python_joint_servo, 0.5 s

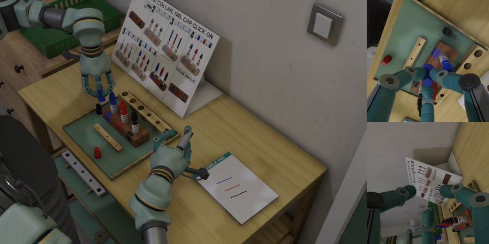R joints 25 63 -42 134 12 -35 -81, 513 -195 208, 85 51 -16, -38 36 -85, 39, tips 0 -28 146, 24 14 146, -24 14 146. L joints 86 33 -80 106 -133 121 90, 478 135 164, 0 0 -100, 51 86 0, 9, tips 0 12 146, 10 -5 147, -12 -7 146. Torso joints 361. Base. Camera -2 -765 1065, 47 51 -72, 74 -67 1
right.servo_j([0.431, 1.101, -0.729, 2.333, 0.218, -0.613, -1.420])
right.gripper.move(0.039)
right.move_thumb(0.000, -0.028, 0.146)
right.move_index(0.024, 0.014, 0.146)
right.move_middle(-0.024, 0.014, 0.146)
left.servo_j([1.494, 0.572, -1.404, 1.844, -2.326, 2.113, 1.572])
left.gripper.move(0.009)
left.move_thumb(0.000, 0.012, 0.146)
left.move_index(0.010, -0.005, 0.147)
left.move_middle(-0.012, -0.007, 0.146)
torso.move(0.361)
base.move(0.000, 0.000, 0.000)

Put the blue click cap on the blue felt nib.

right.servo_j([0.430, 1.102, -0.728, 2.335, 0.218, -0.613, -1.419])
right.gripper.move(0.040)
left.servo_j([1.560, 0.538, -1.430, 1.659, -2.295, 2.108, 1.431])
left.gripper.move(0.000)
left.move_thumb(0.000, 0.001, 0.141)
left.move_index(-0.005, 0.001, 0.138)
left.move_middle(0.000, 0.001, 0.138)
